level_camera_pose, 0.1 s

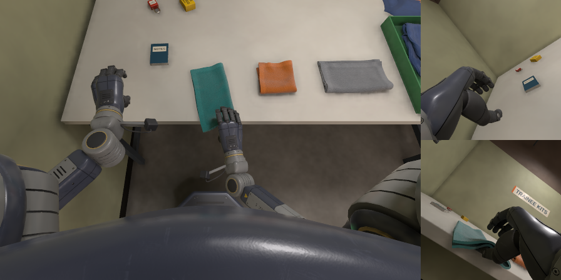R 34 646 331, -16 51 84, -9 -86 51, 38, tips 15 22 124, 21 74 125, 4 75 125, -12 72 122, -28 74 109. L -252 512 366, -11 77 63, 13 64 -75, 49, tips 14 -15 125, 21 -79 126, 4 -79 126, -13 -80 122, -28 -82 109. Base. Head 0 69. Camera 684, 0 93 36, 100 0 0
R508662333484551584491414551038t500500500i500500500m500500500r500500500l500500500 L437628341489577563513564425049t500500500i500500500m500500500r500500500l500500500 B500500500 E500500

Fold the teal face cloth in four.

R509662332484551584491414551025t501512497i500493499m500496499r500497500l500497500 L437628341489576564513564425050i500501500
